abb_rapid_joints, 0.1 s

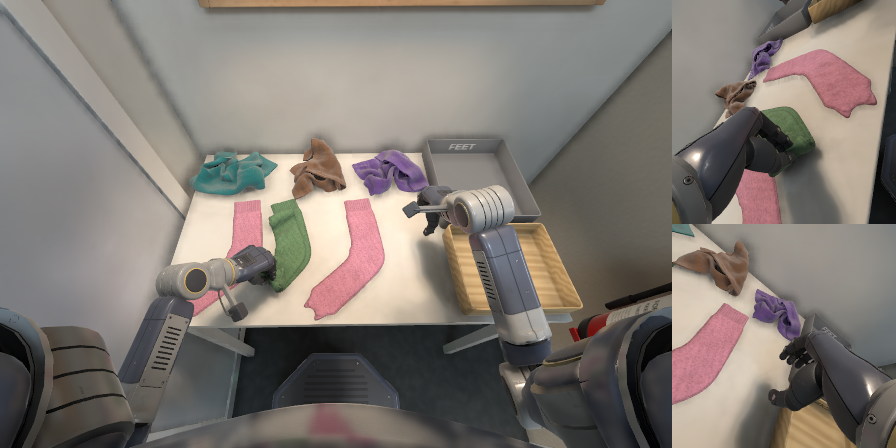R joints 69 23 -76 112 14 -80 15, 466 -219 944, 0 0 -100, 100 1 0, 50, tips 15 14 125, 21 79 126, 4 79 125, -13 80 122, -27 82 110. L joints -49 -27 46 110 46 -58 -43, 356 172 844, 5 -6 -100, -74 67 -8, 2, tips 15 -35 126, 21 -52 126, 4 -51 127, -13 -47 122, -28 -49 109. Torso joints 662. Base. Head 0 58. Camera 101 0 1509, 53 0 -85, 0 -100 0
T_ROB_R: MoveAbsJ [69.0,22.8,-76.2,112.3,14.4,-79.8,15.3], vmax, fine, tool0;
T_ROB_R: g_MoveTo 50.5;
T_ROB_R: Set_thumb [14.6,13.9,124.7];
T_ROB_R: Set_index [21.4,79.3,125.8];
T_ROB_R: Set_middle [4.3,79.4,125.2];
T_ROB_R: Set_ring [-12.6,79.7,121.8];
T_ROB_R: Set_little [-27.3,81.6,109.7];
T_ROB_L: MoveAbsJ [-49.2,-26.8,45.9,109.8,46.3,-57.8,-43.4], vmax, fine, tool0;
T_ROB_L: g_MoveTo 1.8;
T_ROB_L: Set_thumb [15.2,-34.8,125.6];
T_ROB_L: Set_index [21.4,-52.4,126.3];
T_ROB_L: Set_middle [4.2,-50.9,126.8];
T_ROB_L: Set_ring [-12.8,-47.4,121.5];
T_ROB_L: Set_little [-27.6,-48.7,109.4];
Set_torso [662.2];
Set_base [0.0,0.0,0.0];
Set_head [-0.1,58.0];

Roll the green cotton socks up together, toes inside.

T_ROB_R: g_MoveTo 50.1;
T_ROB_R: Set_thumb [14.6,14.0,124.7];
T_ROB_R: Set_index [21.4,79.4,125.8];
T_ROB_R: Set_middle [4.4,79.5,125.1];
T_ROB_R: Set_ring [-12.6,79.7,121.7];
T_ROB_R: Set_little [-27.3,81.8,109.7];
T_ROB_L: MoveAbsJ [-53.4,-19.9,49.8,110.7,35.7,-68.4,-37.1], vmax, fine, tool0;
T_ROB_L: g_MoveTo 0.0;
T_ROB_L: Set_thumb [16.2,-54.9,118.7];
T_ROB_L: Set_index [20.2,-42.0,122.4];
T_ROB_L: Set_middle [4.4,-43.7,122.9];
T_ROB_L: Set_ring [-12.7,-48.1,121.9];
T_ROB_L: Set_little [-27.5,-48.6,109.4];
